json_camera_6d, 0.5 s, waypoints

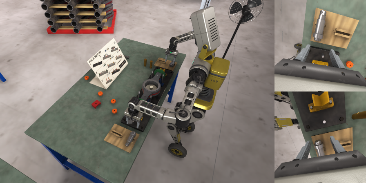R 318 -296 1634, -6 75 66, -90 -33 29, 66. L -30 222 1141, -5 74 67, -90 -33 29, 66. Base. Camera 1933, 1 -68 -74
{"right": {"position": [0.318, -0.296, 1.634], "rotation": [-0.436, 0.580, -0.688, -0.898, -0.328, 0.293], "gripper": 0.066}, "left": {"position": [-0.030, 0.222, 1.141], "rotation": [-0.433, 0.592, -0.679, -0.900, -0.328, 0.288], "gripper": 0.066}, "base": [0.000, 0.000, 0.000]}

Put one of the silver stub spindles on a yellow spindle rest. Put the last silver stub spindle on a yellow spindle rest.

{"right": {"position": [0.362, -0.330, 1.676], "rotation": [-0.440, 0.661, -0.608, -0.898, -0.327, 0.296], "gripper": 0.066}, "left": {"position": [-0.044, 0.284, 1.111], "rotation": [-0.436, 0.661, -0.611, -0.900, -0.325, 0.291], "gripper": 0.066}, "base": [0.000, 0.000, 0.000]}
